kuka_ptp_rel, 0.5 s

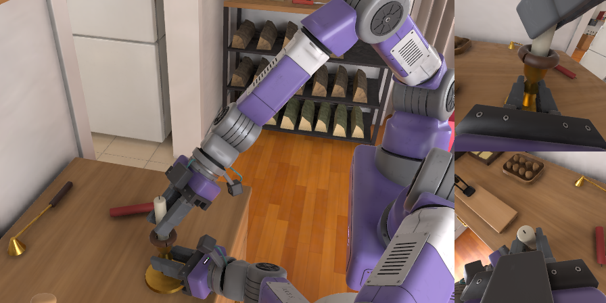R joints -59 58 -31 101 122 16 -123, 499 218 150, 51 52 -69, 72 -69 1, 24. L joints -109 -71 -138 128 139 49 -58, 502 212 50, 95 -25 -21, -25 -97 0, 26. Torso joints 271. Camera 245 767 726, 19 -80 -57, -97 -24 2

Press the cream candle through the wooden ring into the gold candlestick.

R: PTP_REL {A1 -2.17, A2 -6.60, A3 -0.89, A4 6.07, A5 -1.62, A6 -0.95, A7 -0.06}
R: GRIP(59.8)
L: PTP_REL {A1 5.20, A2 2.08, A3 -0.82, A4 5.35, A5 -3.48, A6 0.79, A7 0.05}
L: GRIP(59.6)
